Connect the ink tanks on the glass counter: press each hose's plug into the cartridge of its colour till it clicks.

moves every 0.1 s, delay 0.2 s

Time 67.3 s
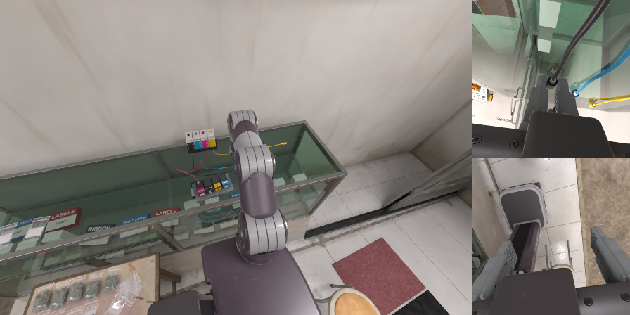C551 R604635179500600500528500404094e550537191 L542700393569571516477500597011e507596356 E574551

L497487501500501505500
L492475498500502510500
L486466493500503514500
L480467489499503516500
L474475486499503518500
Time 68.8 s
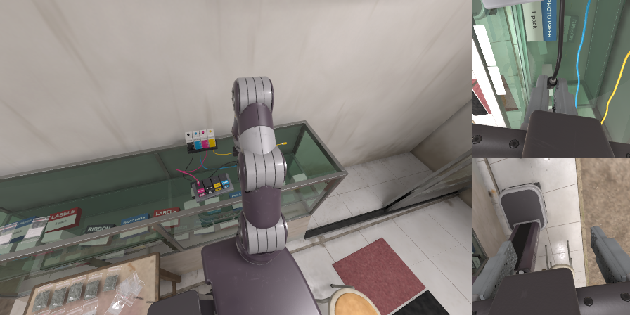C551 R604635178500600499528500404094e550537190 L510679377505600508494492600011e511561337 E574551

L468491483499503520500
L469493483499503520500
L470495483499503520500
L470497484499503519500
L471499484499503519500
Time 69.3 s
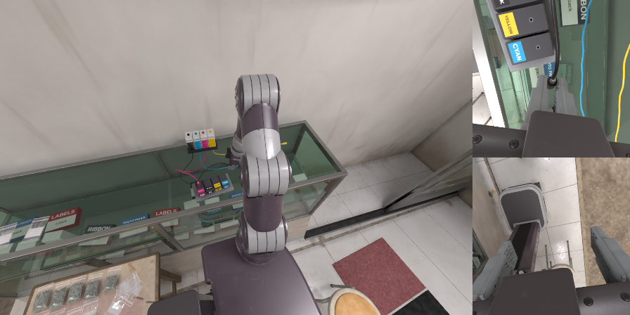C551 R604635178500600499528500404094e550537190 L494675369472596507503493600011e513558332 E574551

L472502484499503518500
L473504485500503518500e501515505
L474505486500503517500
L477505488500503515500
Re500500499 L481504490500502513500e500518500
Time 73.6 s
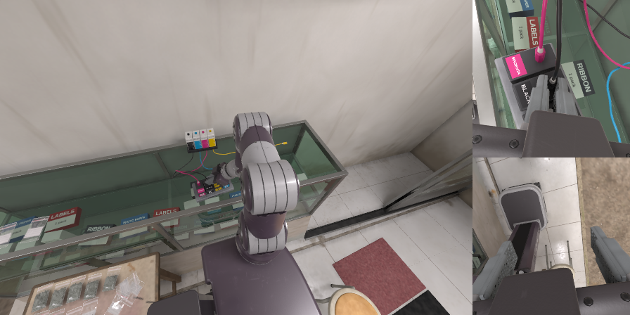C551 R604634178500600500528500404094e550536190 L468686357430571511514499599011e512579329 E574551

hold
hold
hold
L501499500
L509492500500500499500
L518486501500499497500
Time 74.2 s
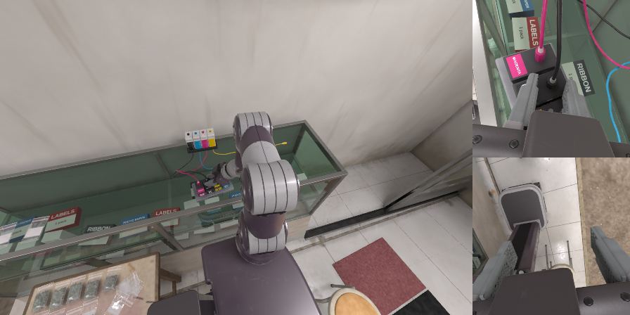C551 R604635178500600500528500404094e549536190 L468686357430571510514499599033e512579329 E574551

L529486510501498492500
L536491519501496486500
L538494526501496482500
L538498528502496481500
L537499529502496480500
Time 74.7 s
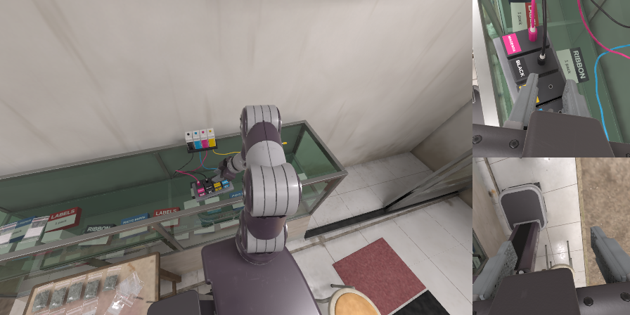C551 R604635179500600500528500404094e549536190 L478681361438578509511497599033e516572328 E574551

L537499529502496480500
L538499529502496480500
L538500529502496480500
L538500529502496480500
L538500530502495481500
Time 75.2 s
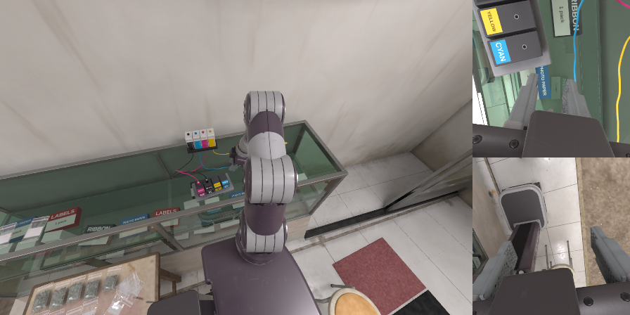C551 R604635178500600500528500404094e549536190 L498680376467594508501492600033e518567334 E574551

L538500530503495481500
L538501529503496480500
L538501529503496480500
L538501530503496480500
L538502530503496480500
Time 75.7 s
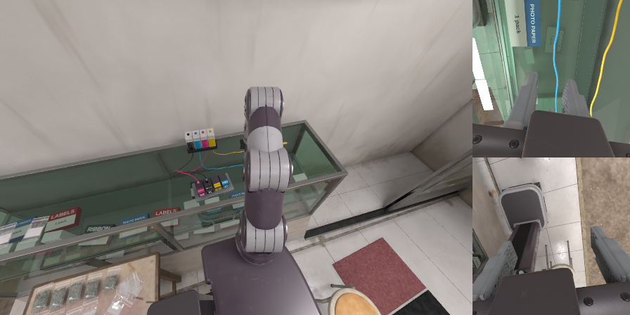C551 R604635178500600500528500404094e549536190 L518681391498600510489490599033e518570341 E574551

L538502530503496480500
L537502529503496480500
L537503529503496479500
L537504530503496479500
L537504530503496480500
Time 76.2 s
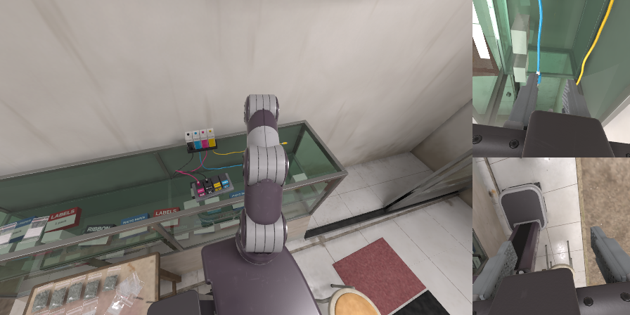C551 R604635178500600500528500404094e549536190 L537682407531594515478492597033e519580349 E574551

L536504529502495481500
L535504528502495481500
L529503523503496484500
L520502516503497488500
L510500508
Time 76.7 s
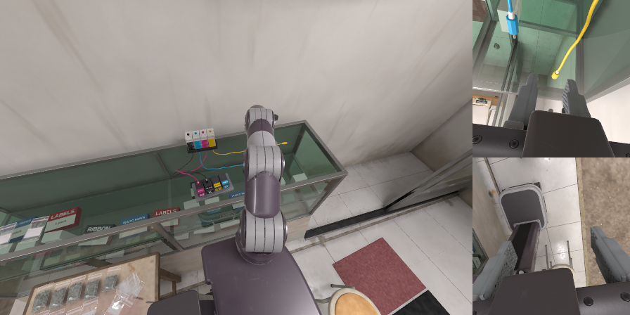C551 R604635178500600500528500404094e549536190 L556685423559578521468499595033e520597356 E574551

hold
L500499499501500499500
L499499499
hold
hold
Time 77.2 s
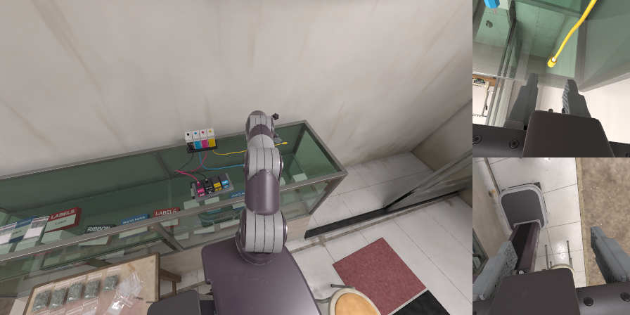C551 R604635178500600500528500404094e549536190 L562686427566571524466500594033e521604358 E574551

hold
hold
L499498499
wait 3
L508505501
L517512505
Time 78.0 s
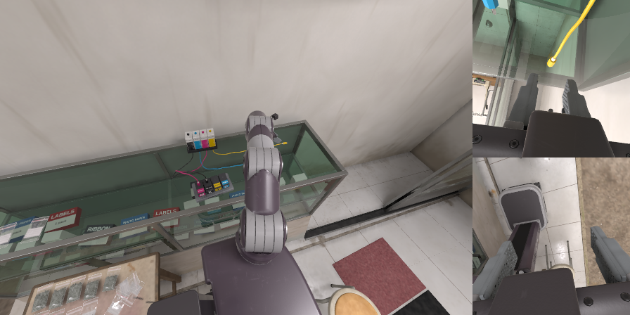C551 R604635178500600500528500404094e549536190 L561686428566571524466500594033e521604358 E574551

L524519508
L527522509500501500500
L523521507
L517517505
L509511502
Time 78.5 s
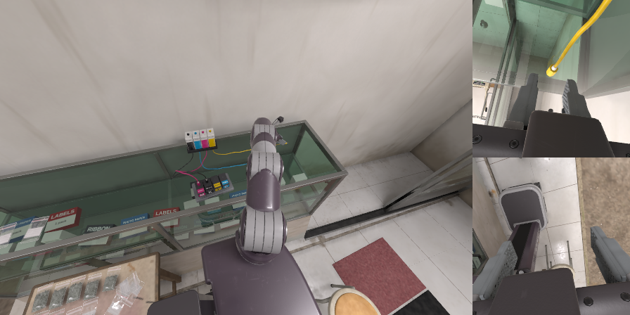C551 R603635178500600500528500404094e549536190 L571695431566571523467500594033e525615359 E574551

L503507500
L499503499
hold
hold
L499500499500500500467
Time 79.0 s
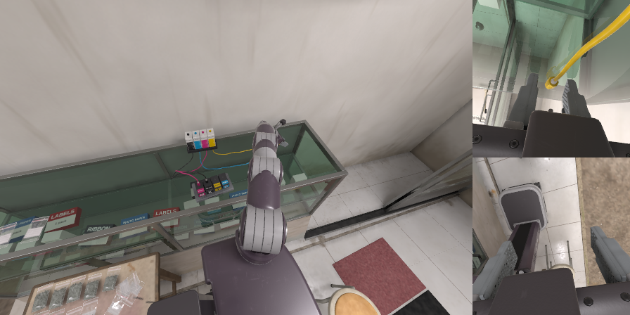C551 R604635178500600500528500404094e549536190 L575700433567571523467500594033e528625360 E574551

hold
hold
hold
L500498499500500501500
L497489498500501504500
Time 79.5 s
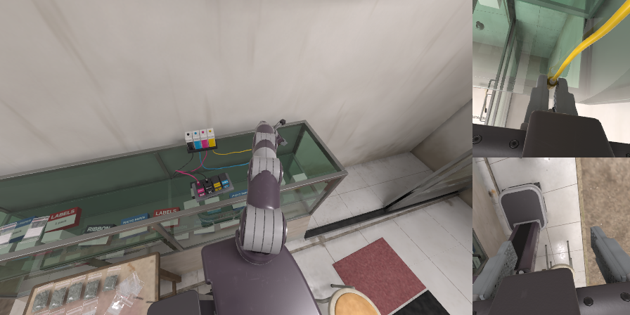C551 R604635178500600500528500404094e549536190 L575700433567571523467500594011e528625360 E574551

L494477496499502508500
L486468491499503512500
L478466485498503516500
L468472476498504518500
L461480470497505519500
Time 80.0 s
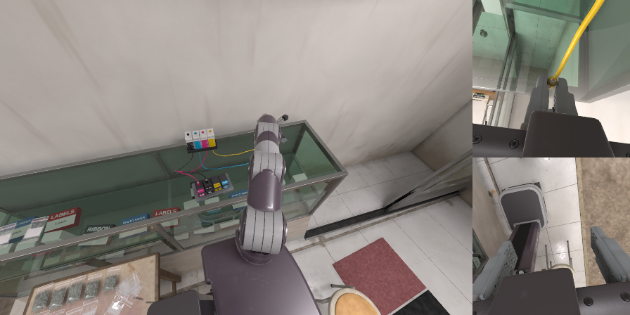C551 R604635178500600499528500404094e549536189 L571691431558579521470497595011e528613359 E574551

L457486467497505520500
L455488466497505520500
L455489465497504520500
L456489465497504520500
L456489465497505520500
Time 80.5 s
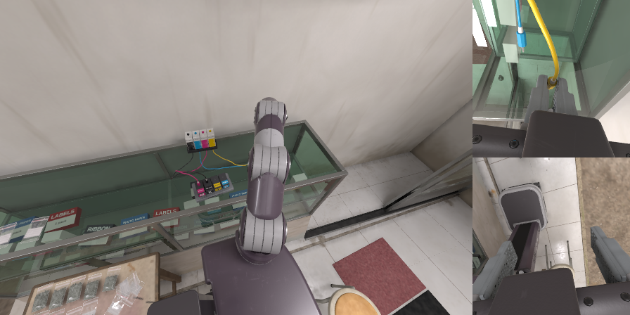C551 R604635178500600499528499404094e549536190 L553682418533593515478492597011e527587353 E574551

L456489465497505520500
L457490465497504520500
L457490466497504520500
L457490465498504520500
L457490465498504521500
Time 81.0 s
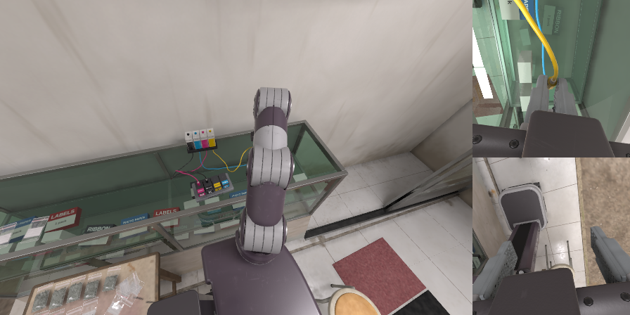C551 R604635178500600499528499404094e549536190 L528677398498600510491490599011e524572344 E574551

L458491466498504520500
L458492467497504520500
L459495467498504520500
L461498468498504519500
L463502470498503518500
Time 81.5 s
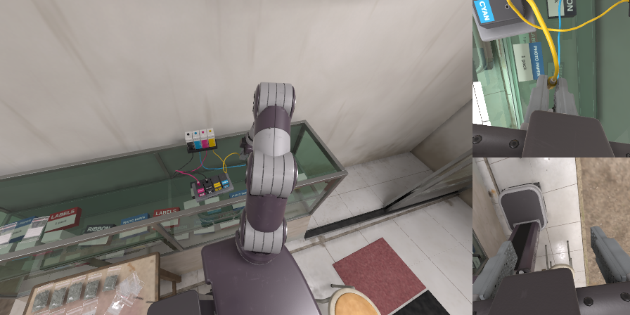C551 R604635178500600499528500404094e549536190 L506673381465593508502492600011e523564336 E574551

L464504471498503517500
L465506471499503517500
L466506472499503516500
L471505476499503514500
L478504482499503511500
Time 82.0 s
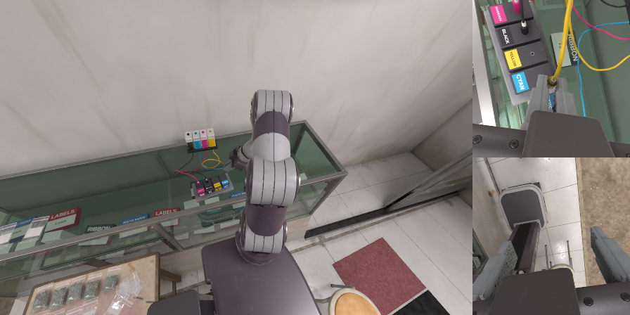C551 R604635178500600499528500404094e549536190 L488675366439579508510497599011e522566332 E574551

L488502490
L496501496500500503500
hold
L500499499
hold
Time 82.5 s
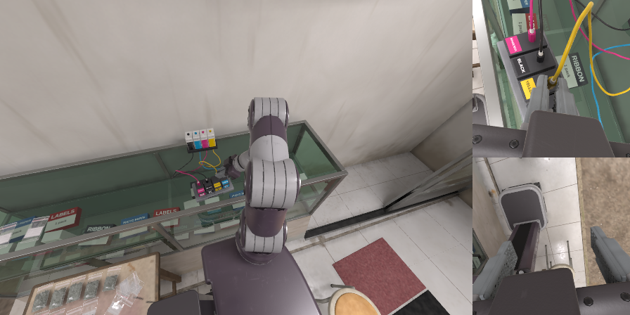C551 R604635178500600500528500404094e549536190 L480677360430571510513500599011e520570331 E574551

hold
L494505500502500499500
L489511501504500499500
L490512501
L496510501
Re500499500 L499508499e499509498
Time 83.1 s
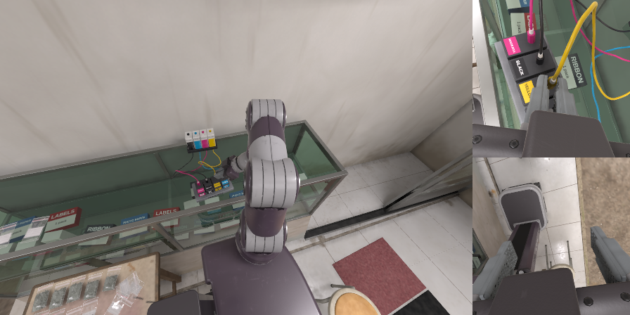C551 R603635178500600500528500404094e549536190 L478679360430571511513497599011e518572332 E574551

L500506499e500507497
L501503499e500503498
hold
hold
hold
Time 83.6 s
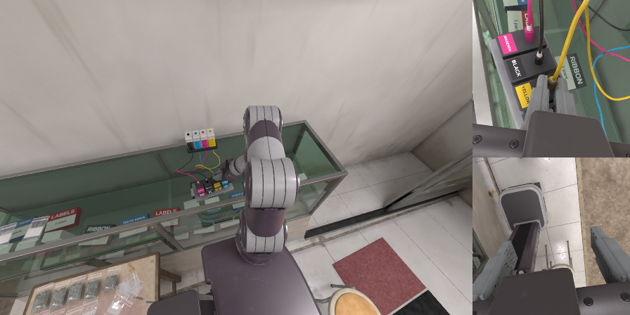C551 R604635178500600500528500404094e549536190 L476683361430570512513496599011e518576332 E574551

L500504499
L501508499500500499500
Re500499500 L500510499e498508498
Re500498500 L500511499499500497500e497508496
L499513499499500496500e495507498
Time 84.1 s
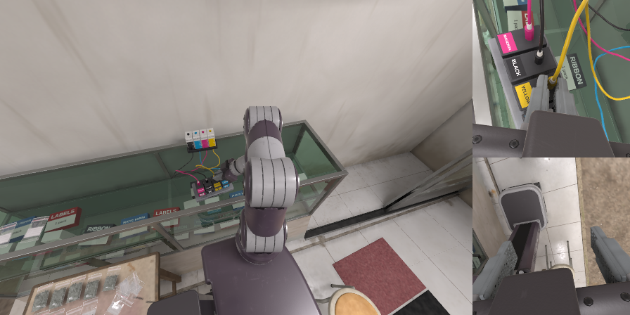C551 R604634179500600500528500404094e549536190 L477684361430570512513496599011e518577333 E574551

Re499501500 L499516499499501495500e495508499
Le495506501
L499512500498500496500
hold
hold
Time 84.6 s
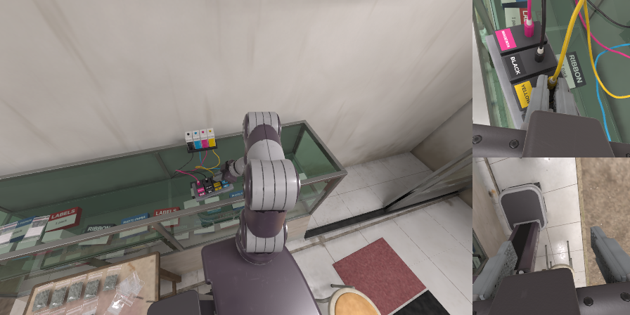C551 R603635179500600500528500404094e549536191 L476686362431571514514495599011e517580332 E574551

hold
L500508499498500497500
Re501500500 L500504499499500498500e499502495
L500501499499500499500e500500494
L501499499499500500500e501500496
L501498499e501500498
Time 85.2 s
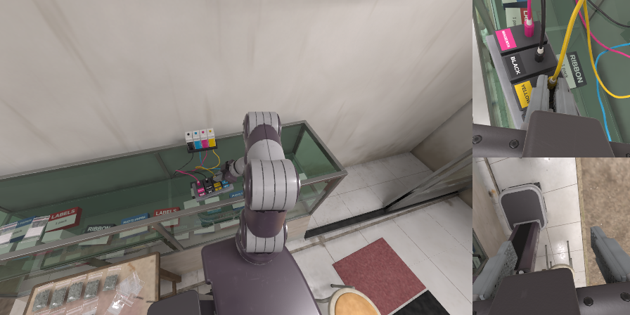C551 R604635179500600500528500404094e550536191 L477686361431571513514495599011e518580331 E574551

Le500500499
hold
hold
L501498499500500500520
hold
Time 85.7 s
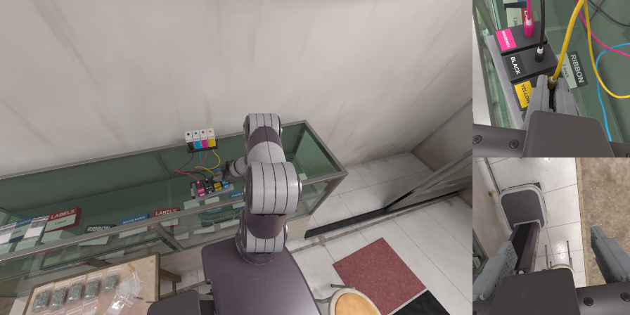C551 R604634178500600499528500404094e549536190 L477686360431571512514496599011e518580329 E574551

hold
hold
L501499499
L508493499501499499500
L517486500501499497500
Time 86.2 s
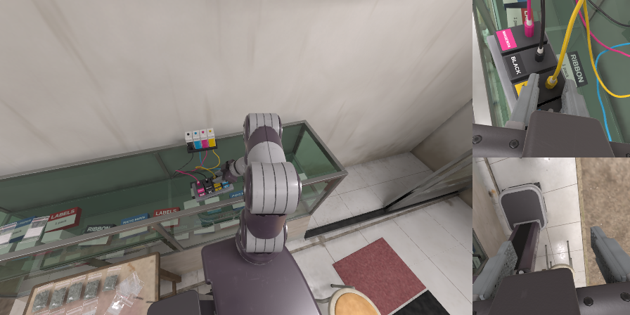C551 R604635178500600500528500404094e549536190 L477685361431571512514496599031e518579329 E574551

L523486505500499491500
L526490511500498485500
L526494515500497482500
L524497517500497481500
L523499517500497481500
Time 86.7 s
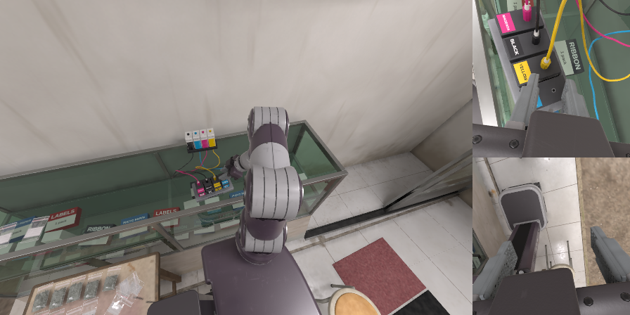C551 R603635179500600500528500404094e549536190 L486680363439579512511494599031e520572327 E574551

L523499517500497481500
L524500516501497481500
L524500516501497480500
L524500517501497480500
L523500517501497481500
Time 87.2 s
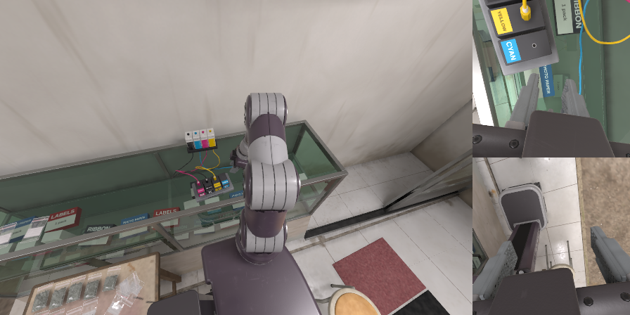C551 R604635178500600500528500404094e549536190 L498680372468594509503491600031e518566330 E574551

L523501517500497481500
L524502517500497481500
L524502517501497480500
L524502517502497480500
L524502518501497480500
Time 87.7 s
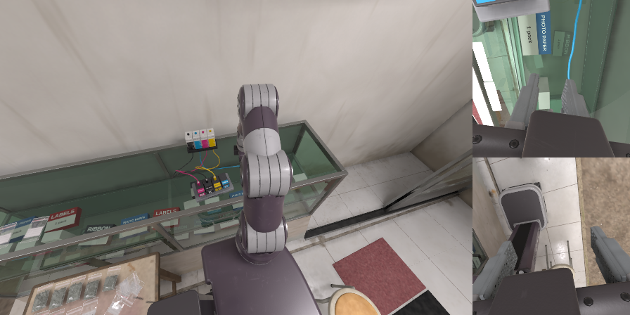C551 R604635178500600500528500404094e549536190 L511680381500600509493491599031e514565336 E574551

L524503518501497480500
L524503517501497480500
L524504517501497480500
L524504517501497481500
L524505517502497481500
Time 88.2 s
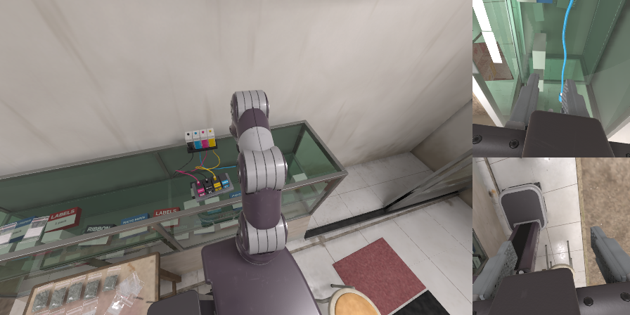C551 R604635178500600500528500404094e549536190 L523682390533594511485494599031e510573342 E574551

L523505517502497480500
L521505516501497481500
L517504513501497485500
L513503509501498489500
L507501504501499493500
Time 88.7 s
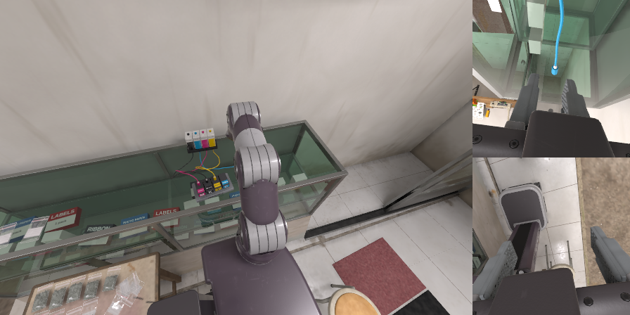C551 R604635178500600500528500404094e549536190 L535685400561578515478499598031e507586348 E574551

hold
hold
L508506500500498500500
L517514503500496500500
L525521505500495500500
